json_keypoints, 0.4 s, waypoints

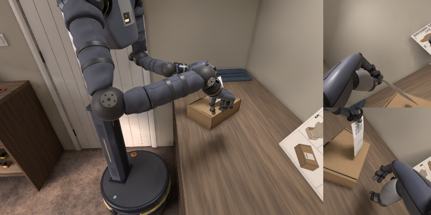R 521 -135 1007, -1 7 -100, 75 66 4, 29, tips 15 25 124, 24 69 126, 7 69 125, -10 40 66, -21 39 59. L 502 40 1075, 76 12 -64, -62 -14 -77, 0, tips 13 -43 124, 21 -49 125, 7 -50 124, -10 -43 56, -22 -42 51. Base. Camera 442 -782 1439, -20 81 -55, 98 21 -5
{"right": {"points": [521.4, -143.7, 1126.5, 502.5, -150.9, 1005.8, 538.9, -118.8, 1008.0], "thumb": [15.2, 25.4, 124.0], "index": [23.5, 68.7, 125.7], "middle": [6.8, 69.1, 125.3], "ring": [-9.6, 40.0, 66.3], "little": [-20.7, 39.2, 59.2]}, "left": {"points": [410.5, 26.1, 1151.7, 496.0, 38.6, 1067.7, 508.4, 41.5, 1083.2], "thumb": [13.1, -43.1, 123.9], "index": [20.5, -49.2, 125.3], "middle": [6.5, -49.7, 124.5], "ring": [-9.8, -43.3, 56.2], "little": [-21.7, -41.7, 51.0]}, "base": [0.0, 0.0, 0.000]}

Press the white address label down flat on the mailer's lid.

{"right": {"points": [519.1, -144.1, 1126.8, 500.8, -151.3, 1005.9, 537.3, -119.3, 1008.3], "thumb": [15.3, 25.2, 124.5], "index": [23.6, 68.1, 125.9], "middle": [6.8, 69.3, 125.4], "ring": [-9.6, 40.1, 66.5], "little": [-21.2, 39.2, 59.2]}, "left": {"points": [418.5, -0.6, 1139.7, 501.4, 15.6, 1053.8, 513.9, 19.5, 1069.0], "thumb": [17.1, -64.0, 114.8], "index": [19.5, -36.5, 120.3], "middle": [5.6, -41.0, 119.5], "ring": [-9.9, -43.5, 56.0], "little": [-21.4, -40.8, 51.8]}}
